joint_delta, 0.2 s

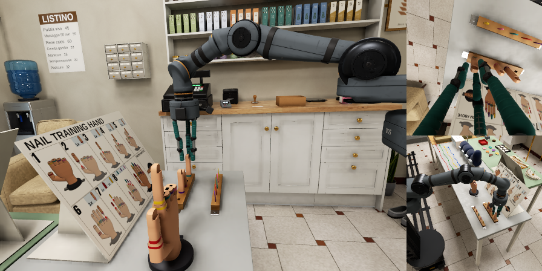R joints 16 -2 66 49 -21 77 -105, 695 -166 858, -1 0 -100, -94 35 1, 29. Torso joints 760. Base. Camera 409 575 1127, 28 -93 -24, -96 -28 -4

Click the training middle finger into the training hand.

R499501515511512466512500 B500500500
